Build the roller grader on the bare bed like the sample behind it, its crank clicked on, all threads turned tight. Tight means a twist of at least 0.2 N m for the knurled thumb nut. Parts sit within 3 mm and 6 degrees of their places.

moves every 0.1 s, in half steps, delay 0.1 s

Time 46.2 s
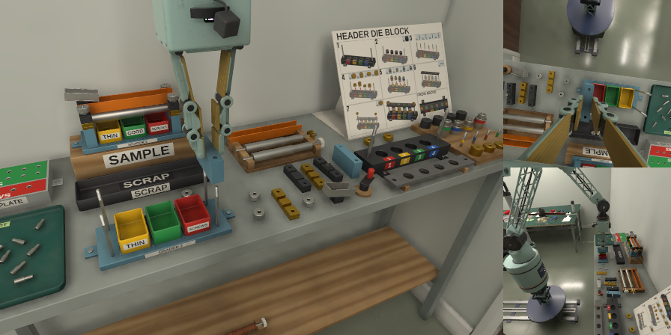C534 R484572379500600500409500459021e524403308

R501512498
R501522498
R500522500
R500512500
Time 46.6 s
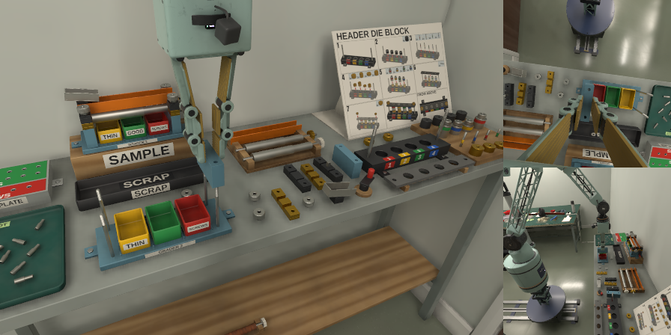C534 R484575379500600500409500459021e523404309

R500504500
hold
hold
R500512500
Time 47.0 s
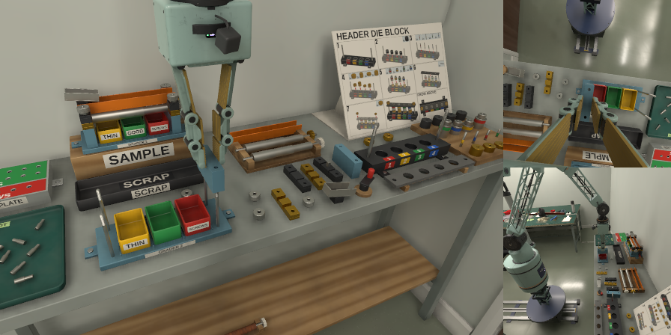C534 R484577379500600500409500459021e523405310

R500526500
R500528500
R501516498
R501506498
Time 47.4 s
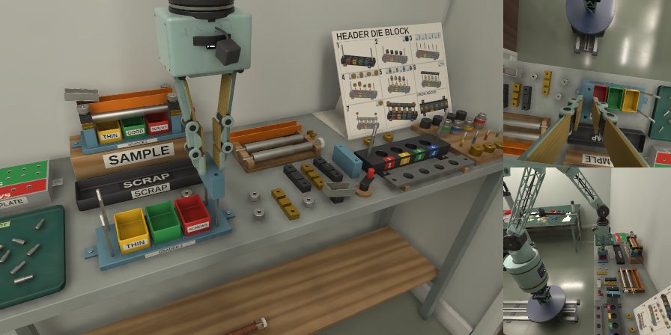C534 R484581379500600500409500459021e522407312

hold
R500500500
hold
R500504500
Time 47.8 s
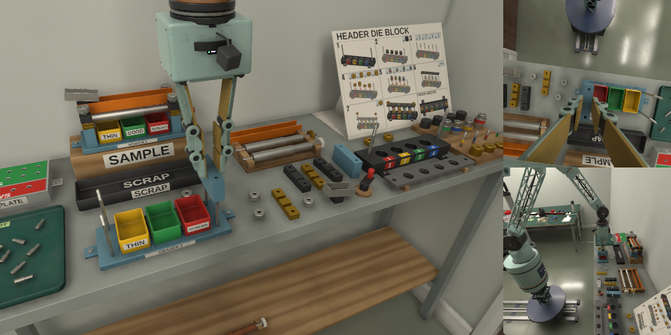C534 R484582379500600500409500459021e521407313

R501518498
R500538500
R500554500
R500556500
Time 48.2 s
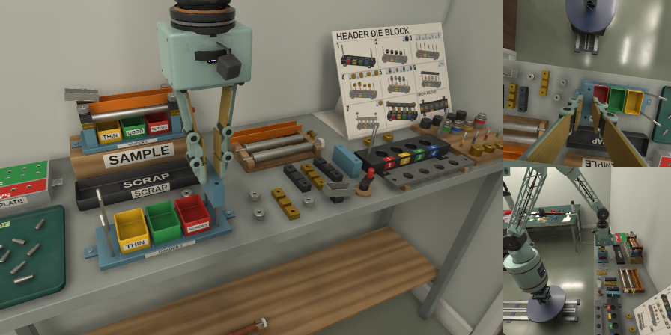C534 R484586379500600500409500459021e520409315

R500546500
R500534500
R500524500
R500516500
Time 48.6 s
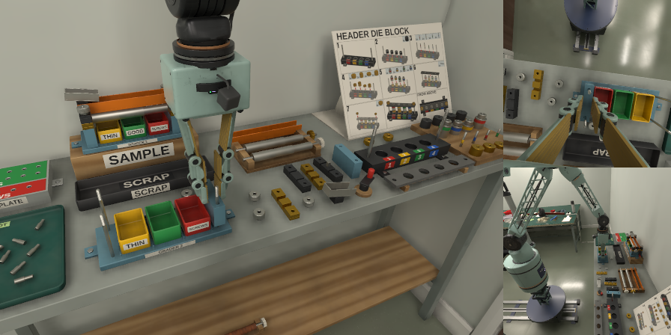C534 R484597379500600499409500459021e517415321

hold
R501500498
hold
hold
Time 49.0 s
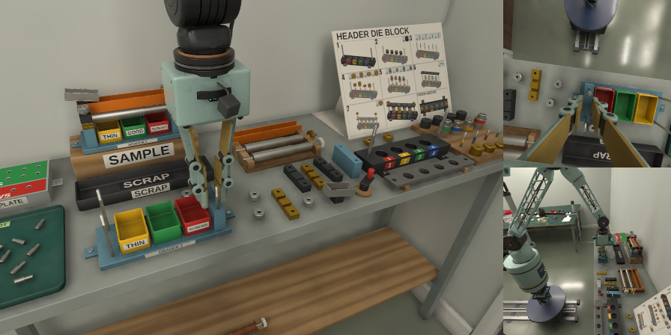C534 R484599379500600500409500459021e516416322

R500502500500500500510
R500502500500500500508
hold
hold
hold
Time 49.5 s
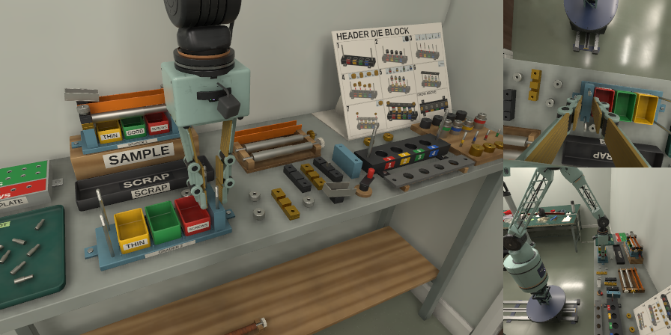C534 R484599379500600500409500459029e516416322

hold
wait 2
R502468501
R503434502
R517414511
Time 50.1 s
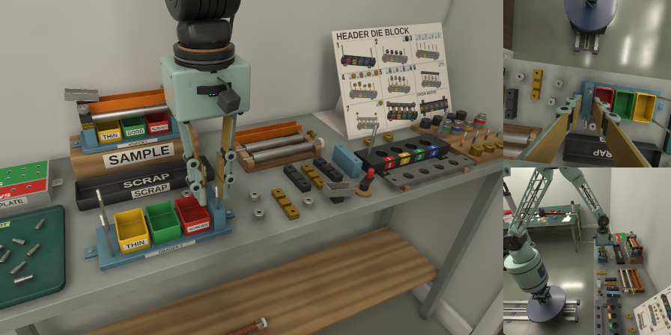C534 R484595379500600500409500459029e517415321

R534422524
R561448543498502499500
R584478558
R596502573498504499500
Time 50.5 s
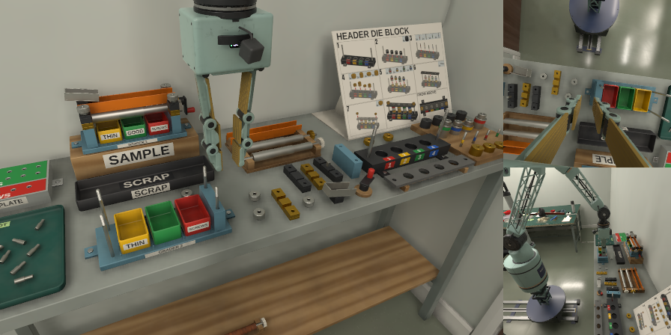C534 R494581386500600500409500460029e526407315

R601512572
R600516574501504498500
R603518573501504498500
R603516573502504497500
